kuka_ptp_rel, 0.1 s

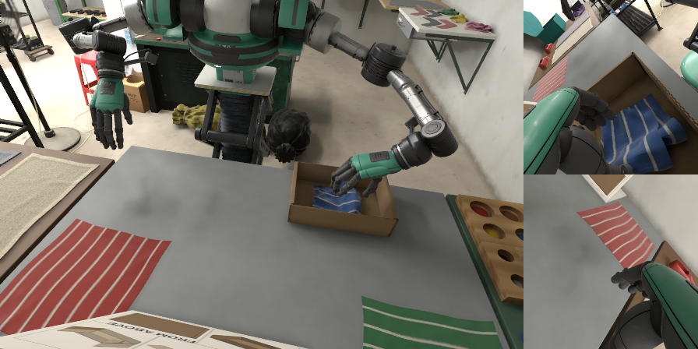R joints 49 68 -43 131 53 -73 41, 458 -195 922, 0 -1 -100, 97 26 0, 96, tips 15 -13 123, 21 106 124, 4 106 125, -13 107 122, -27 102 104. L joints 66 65 -58 60 122 -92 -99, 490 422 872, 1 -14 -99, -1 99 -14, 60, tips 15 -9 125, 21 -84 125, 4 -84 125, -13 -85 122, -27 -83 111. Torso joints 229. Base. Camera 1057 269 1357, -76 -10 -65, -18 98 5

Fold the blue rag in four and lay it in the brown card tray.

R: PTP_REL {A1 0.03, A2 -0.06, A3 -0.02, A4 -0.01, A5 -0.03, A6 -0.06, A7 0.01}
L: PTP_REL {A1 0.47, A2 0.41, A3 0.42, A4 1.09, A5 0.01, A6 -0.36, A7 1.21}
